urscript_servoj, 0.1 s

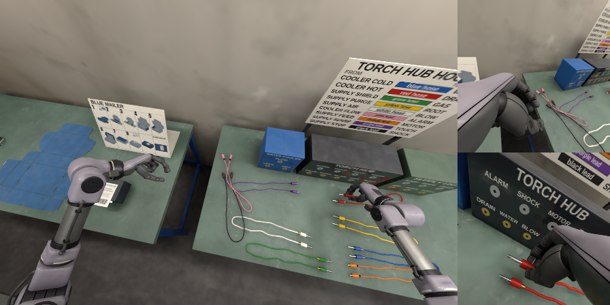R joints -20 54 89 54 -33 13, 386 -572 82, 0 13 -99, 98 -20 -2, 8, tips 14 34 125, 21 58 126, 5 56 125, -12 42 56, -28 40 51. L joints 0 42 122 77 -74 27, 422 243 279, -29 -63 -72, -95 27 14, 23, tips 15 -28 124, 22 -66 125, 5 -66 125, -11 -40 66, -27 -38 59. Torso joints 631. Base. Head 0 64. Camera 222 0 873, 44 0 -90, 0 -100 0
servoj([-0.3469, 0.9357, 1.5486, 0.9425, -0.5761, 0.2234]) # right
rq_move(232) # right
set_thumb([0.014, 0.034, 0.125]) # right
set_index([0.021, 0.058, 0.126]) # right
set_middle([0.005, 0.056, 0.125]) # right
set_ring([-0.012, 0.042, 0.056]) # right
set_little([-0.028, 0.040, 0.051]) # right
servoj([-0.0013, 0.7389, 2.1349, 1.3453, -1.2940, 0.4772]) # left
rq_move(194) # left
set_thumb([0.015, -0.028, 0.124]) # left
set_index([0.022, -0.066, 0.125]) # left
set_middle([0.005, -0.066, 0.125]) # left
set_ring([-0.011, -0.040, 0.066]) # left
set_little([-0.027, -0.038, 0.059]) # left
set_torso([0.631])
set_base([0.000, 0.000, 0.0000])
set_head([0.0003, 1.1159])

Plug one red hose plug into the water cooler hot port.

servoj([-0.3565, 0.9029, 1.7133, 0.6440, -0.7453, 0.6423]) # right
rq_move(255) # right
set_thumb([0.016, 0.053, 0.118]) # right
set_index([0.020, 0.047, 0.122]) # right
set_middle([0.005, 0.047, 0.121]) # right
set_little([-0.027, 0.040, 0.051]) # right
servoj([-0.0004, 0.7393, 2.1344, 1.3449, -1.2944, 0.4771]) # left
set_base([0.000, 0.000, 0.0003])
set_head([0.0015, 1.1158])
